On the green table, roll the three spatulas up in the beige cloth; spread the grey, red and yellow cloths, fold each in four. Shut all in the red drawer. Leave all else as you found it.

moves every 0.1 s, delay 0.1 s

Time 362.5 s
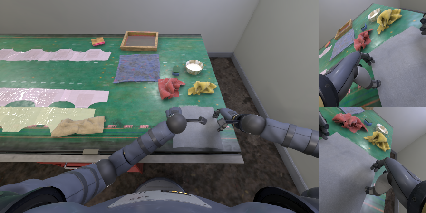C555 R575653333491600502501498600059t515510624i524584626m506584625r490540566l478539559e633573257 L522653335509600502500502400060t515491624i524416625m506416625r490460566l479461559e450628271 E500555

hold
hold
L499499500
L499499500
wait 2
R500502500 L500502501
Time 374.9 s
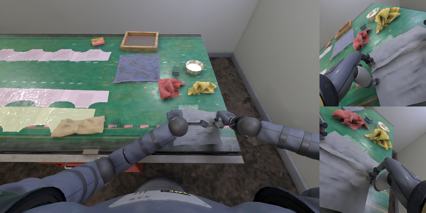C555 R574658333491600502501498600000t513541620i524543623m506555622r490543556l478542551e632576258 L523656334507600503500503400047t514484625i523423625m506423625r490460566l479461559e448628272 E500555

L499508500499501500500
hold
L500501500500500500500
hold
hold
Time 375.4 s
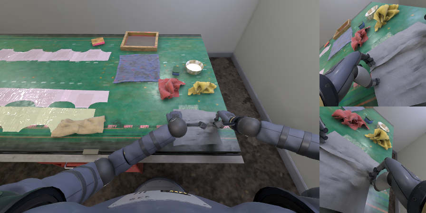C555 R574658333491600502501498600000t513541620i524543623m506555622r490543556l478542551e632576258 L523660334507600502499502400047t514484625i523423625m506423625r490460566l479461559e448628272 E500555

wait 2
L500501500
L500503500
L500504500
L500505500
R500500500
Lt502499500
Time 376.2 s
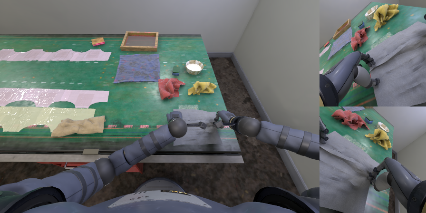C555 R574658334491600502501498600000t513541620i524543623m506555622r490543556l478542551e632576258 L523660334507600502499502400047t514484625i523423625m506423625r490460566l479461559e448628272 E500555

hold
hold
Lt503499500
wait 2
Lt502495500i500505500m500505500
Lt501495500
Li500505500m500505500
Lt501495500i500505500m500505500
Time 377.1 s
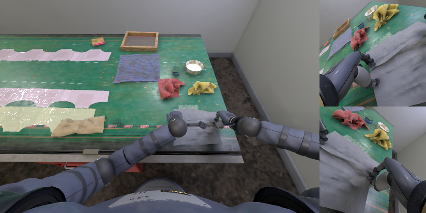C555 R574658334491600502501498600000t513541620i524543623m506555622r490543556l478542551e632576258 L523660334507600502499502400042t514484624i523427625m506426625r490460566l479461559e448628272 E500555

Li500505500m500505500
Lt501499500i500501500m500501500
Lt502490499i500503499m500504499r500500499
Lt503481497i499507498m500508497r500500497l500499498
Lt503475495i499510498m500510497l501500497
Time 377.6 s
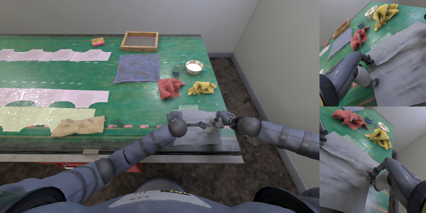C555 R574658334491600502501498600000t513541620i524543623m506555622r490543556l478542551e632576258 L523660334507600502499502400037t513483624i523432625m506431625r490460565l479461559e448628272 E500555

Lm500508497r500500497l501500497
Lt502484496i500506499m500506499r500500497l501500497
Lt500497500i500503500m500503500r500500497
L499503499t499504502i500501500m500501501r500500497l500500498
Lt499505503i500500501m500500502r500500497l500500498
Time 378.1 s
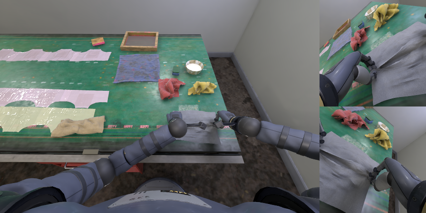C555 R574658333491600502501498600000t513541620i524543623m506555622r490543556l478542551e632576258 L523661334507600503499503400005t517461621i523442623m506441622r491460560l480461555e448628272 E500555

L499504499t499506502i501500501r499499498l500499498
L499505499t499505502i501500501l500499499
Lr499498501l500499501
Lt499505502r500499502l500500502
Lt499506502r500500503l500500503
Li500499501m500499502r500500503
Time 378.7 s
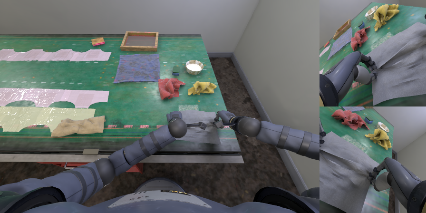C555 R574658333491600502501498600000t513541620i524543623m506555622r490543556l478542551e632576258 L523661334507600503499503400007t516463622i523442624m506442623r490459559l479460554e448628272 E500555

Lr500500503l501500502
Lr500500502
Li501497500m500498501r500500502l500500502
L499505498t499504501i501496500m500497501r500500502
Lt499504502m500496502r500500502l500500502
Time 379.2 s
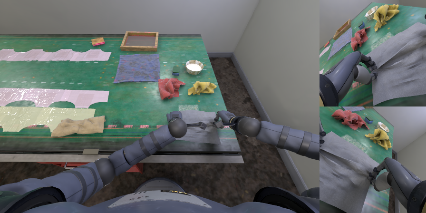C555 R574658333491600502501498600000t513541620i524543623m506555622r490543556l478542551e632576258 L523660334507600503499503400007t516464623i524441625m506442624r490459564l479460557e448628272 E500555

Lt499505502i500498501m500496502r500500502
Lt499507502m500495502
Lt499508502r500501501l500501501
Lt498509502m500495502
Lt498510503m501495503
Lt498511503m501494503
Lt498512503
Lt499500501i500506500m500503501
Lt499499501m500504501
L499505499t499498500i500507499m500504500
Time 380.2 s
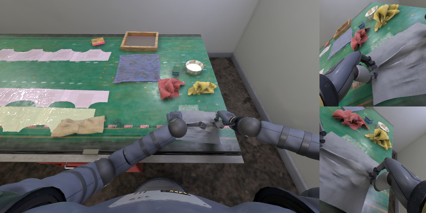C555 R574658333491600502501498600000t513541620i524543623m506555622r490543556l478542551e632576258 L523660334507600503499503400007t516463624i524441626m506440625r490460566l478461560e448628272 E500555

Lt499496500i500507500m500499500
Lt499495500m500499500
L499505498t499500500i499507499
L499505499t500494498m500505499
Lt500486495i497510496m499509497r500500498l501499498
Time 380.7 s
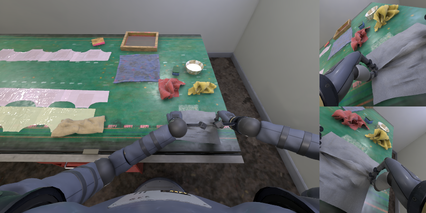C555 R574658334491600502501498600000t513541620i524543623m506555622r490543556l478542551e632576258 L523660334507600503499503400004t516462625i525447627m507440626r490460566l478461560e448628272 E500555

Lt502478491i496513495m499512495r500500497
Lt502476490i496513494m499511495r500500497l501499497
Lr500500497
Lt503478491i496513495r500500497l500500498
Lr500500497l500500498
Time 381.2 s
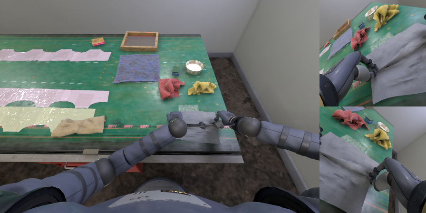C555 R574658333491600502501498600000t513541620i524543623m506555622r490543556l478542551e632576258 L523660334507600503499503400000t514460624i525449626m506443625r490460563l479460557e448628272 E500555

Lr500500497l500500498
Lr500500497l500499498
Lr500499497l500499498
Ll500499498
Ll500499498
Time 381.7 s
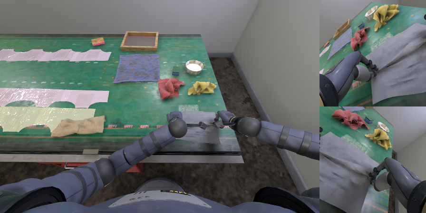C555 R574658333491600502501498600000t513541620i524543623m506555622r490543556l478542551e632576258 L523660334507600503499503400000t514460624i525450626m506444625r490459558l478459553e448628272 E500555

Lr500499499
hold
Lr499499499
Lr499499499
hold
Lr500499499
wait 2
L498502499r500499500
R500499500 L498500499
R500498500 L499498500
R500497500 L499496500
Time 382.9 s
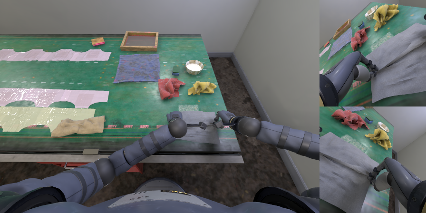C555 R574658333491600502501498600000t513541620i524543623m506555622r490543556l478542551e632576258 L523660334507600503499503400000t513459624i525450626m506444625r490457556l478458551e448628272 E500555

R500497500 L499494500
R500497500 L500493500
R499497501m500498499 L500493500
R499497501 L500494500
R500497500t502496504i500504501m501501503r500497510l501497509 L500496501
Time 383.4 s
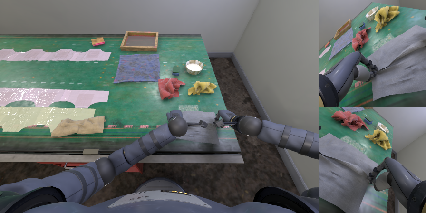C555 R574657333491600502501498600000t513542620i524543623m506553622r490543556l478542551e632575258 L523657334507600502499502400000t512459624i525451625m506445624r490457556l478458551e448628272 E500555

R500498500i500507502
Rt502498503m500500503 L500499500
Rt502502501m500497501r500500503
Rt501504500m500496500
Rt501504500m500497500
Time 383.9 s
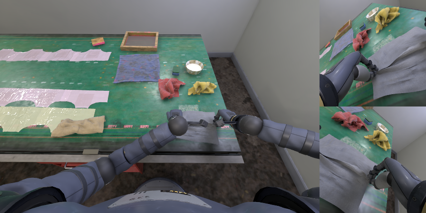C555 R574656334491600502501498600000t514539624i524550625m506553625r490540566l479539560e632575258 L523656334507600502499502400000t512459624i525451625m506445624r490457556l478458551e449628272 E500555

R499500499t500500501i500503501m500502501
Rt500489501i501513502m500513501
R498499499t501481500i501522501m500518500
R497499498t500478499i500521499m500518499
R496499497501500500500t500485499i499516499m500515499
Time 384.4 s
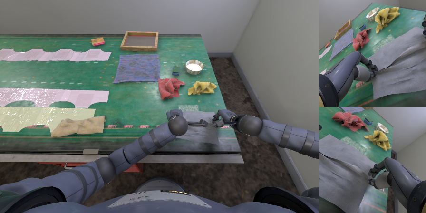C555 R574656333491600502501498600016t515532625i525562627m506563626r490540566l479539560e632575258 L523656334507600502499502400000t512459624i525451625m506445624r490457556l478458551e449628272 E500555

R496500497i499507499
R497500498
R497499499500499500500
hold
hold
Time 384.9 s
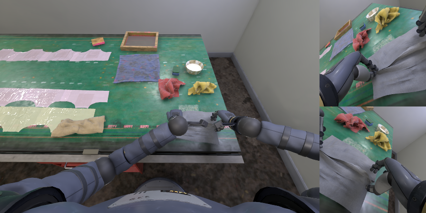C555 R572655332491600503501497600045t515517624i524577625m506577625r490540566l479539560e632575258 L523656334507600502499502400000t512459624i525451625m506445624r490457556l478458551e449628272 E500555

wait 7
R500502499
R500505499
R499507499
R499508500
R499507500
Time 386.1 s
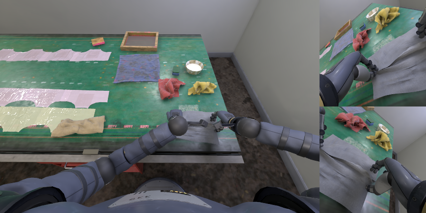C555 R572657332491600503501497600046t515517624i524577625m506578625r490540566l479539560e632576258 L523656334507600502499502400000t512459624i525451625m506445624r490457556l478458551e449628272 E500555

R500506500
hold
hold
hold
R499501500
R499503500
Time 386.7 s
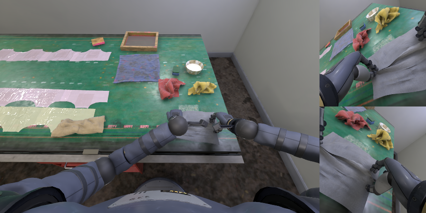C555 R572660332491600503501497600046t515517624i524577625m506578625r490540566l479539560e631577258 L523656334507600502499502400000t512459624i525451625m506445624r490457556l478458551e449628272 E500555

R500504500
R500505499
hold
R500504500
R500504500t501499501
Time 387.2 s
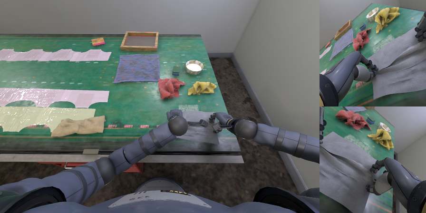C555 R572660332491600503500497600045t514517624i524577625m506578625r490540566l479539560e631578259 L523656334507600502499503400000t512459624i525451625m506445624r490457556l478458551e449628273 E500555

hold
hold
R500504499501501500500t502500500
hold
hold
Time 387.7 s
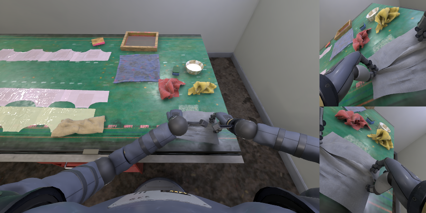C555 R572660332491600503501497600046t514517624i524577625m506578625r490540566l479539560e631578258 L523656334507600502499502400000t512459624i525451625m506445624r490457556l478458551e449628273 E500555

Rt502499500
Rt501505500i500495500m500495500
hold
Ri500495500m500495500
Ri500495500m500495500
R500504501t501505500m500495500
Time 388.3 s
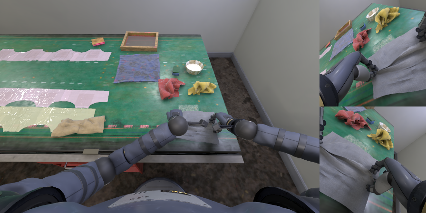C555 R572660332491600503501497600038t514518624i524571625m506571625r490540566l479539560e631578259 L523656334507600502499503400000t512459624i525451625m506445624r490457556l478458551e449628273 E500555

Rm500497500
Rt501502500
Rt501509499i500496499m500497499r500500499l500500499
Rt502517497i499492498m500493498r500500497l500500497
Rt503524494i499490497m499490496l501500497
Ri499492498r500500497
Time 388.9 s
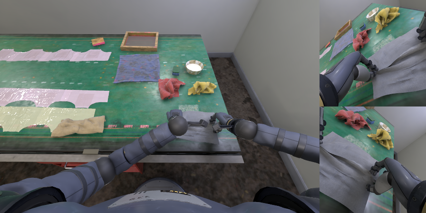C555 R572660332491600503501497600026t514522624i523563624m506564624r490540564l479539558e631578259 L523656334507600503499503400000t512459624i525451625m506445624r490457556l478458551e449628273 E500555

Rt501512497m500495499r500500497l501501497
R500502500t500499502i500499501m500499502
R500503499t499495502i501501501m500501502r500500497l500500498
Rt499495502i501501501m500501502r500501497l500500498
Rt499496502
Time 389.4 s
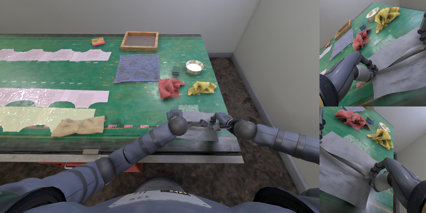C555 R572661333491600504501496600007t516536621i523558624m506558623r490540560l479540554e631579258 L523656334507600502499502400000t512459624i525451625m506445624r490457556l478458551e449628273 E500555

Rt499495502i500500501l500501499 L500501501
Rt499495502r500501501l500501501
Rr500501502l500500502
Rt499494502m500501502r500500503l500499503
Rr500500503
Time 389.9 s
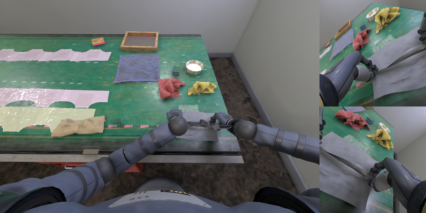C555 R572661333491600504501496600008t516535622i523558625m506558623r490541560l478540555e631579258 L523656334507600502499502400000t512459624i525451625m506445624r490457556l478458551e449628273 E500555

Rt499498501i500499500m500500501
R500505498i500498500r500500499l501500499
hold
Rl500501499
Rt499497501i500499500
Rt499496501r500500501l500500501
Rm501501501
Rr500500502l501499502
Rt499495501i501500500
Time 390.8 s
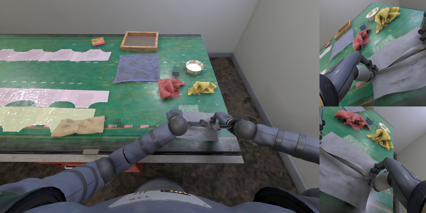C555 R572661333491600504501496600007t516535623i524557625m506557623r490541562l479539556e631579258 L523656334507600502499502400000t512459624i525451625m506445624r490457556l478458551e449628273 E500555

Rr500500502
Rl500500501
Rt499500501i499498500m500499501
Rt499507498i498495498m500496499r499500499l500500499
Rt500514496i498491497m499493498r499500497l500500498
Rt501516494i498490496m499491497
Rt501514495r500500497l501501498
Rr500501497l501501498
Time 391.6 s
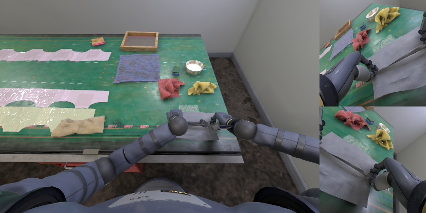C555 R572660333491600505501496600002t516538622i523555625m506556624r490541561l479539556e631579258 L523656334507600502499502400000t512459624i525451625m506445624r490457556l478458551e449628273 E500555

R500505497t502514495l501501498
Ri499491497m500491497r500501497l500500498
Rl500500498
Ri498490497r500501498l500501498
Rt501515494m499490496r500501498
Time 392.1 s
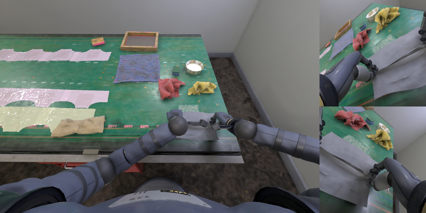C555 R572660333491600505501495600001t516538622i524554625m507555624r490542557l479541552e631579258 L523656334507600502499502400000t512459624i525451625m506445624r490457556l478458551e449628273 E500555

Rl500501499
Ri498490496r500501499
R500505497
hold
Rt501516494
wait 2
R500503497
R500502497
R500500498i497490496
R500497498m499491496
R500495499
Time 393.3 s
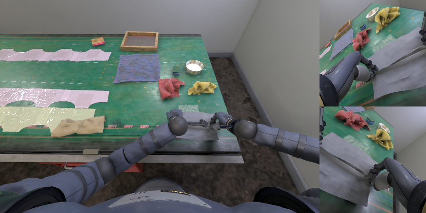C555 R571660332491600504501496600000t516538622i524554625m506553624r490543556l478542551e631578258 L523656334507600502499502400000t512459624i525451625m506445624r490457556l478458551e449628272 E500555

R500493500i498490496
R501493500 L500499500
R501494500t502517494
R500494501 L500498500
R500494501i499490496 L500497501
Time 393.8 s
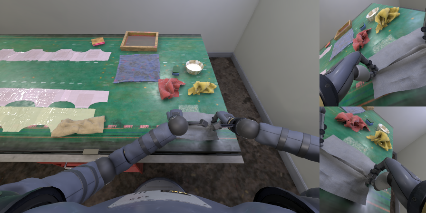C555 R572657332491600504501497600000t515538623i523553625m505553624r490543556l478542551e632576257 L523656334507600502499502400000t512459624i525451625m506445624r490457556l478458551e449628273 E500555

R500494501i499489496m500491496 L500496501
R500494501i498489496 L499496501501500500500
R500494501t502517493 L499495501
R500494502t502518493m500490495 L500494501
R501494502 L500494502
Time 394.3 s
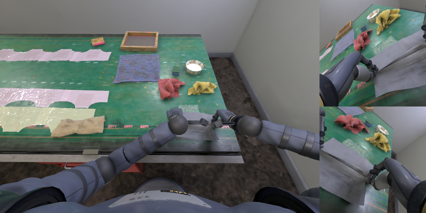C555 R571653333491600504501496600000t516538623i524553625m506553625r490543556l478542551e632575257 L523653335507600503499503400000t512459624i525451625m506445624r490457556l478458551e449627273 E500555

R501494502 L500494502501500500500
R500494502i497489496 L500493502e499497506
R500494502501499499500 L500492502e497496510
R500495502t501519493 L499493502501500500500e497496510
R500497501500500500500i498489495 L499495501e497496508
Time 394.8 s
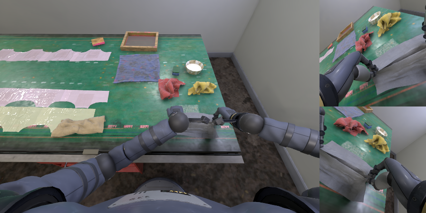C555 R572650334492600504501496600000t516538623i523552626m508553625r490543556l478542551e633574258 L523650336507600504499504400000t512459624i525451625m506445624r490457556l478458551e449626276 E500555

Le498497505
Ri498488495m498489495 L500499500
R500500500
Rm497489495 L500500500
Rt501520492
R500498502501500500500 L500498501501499500500
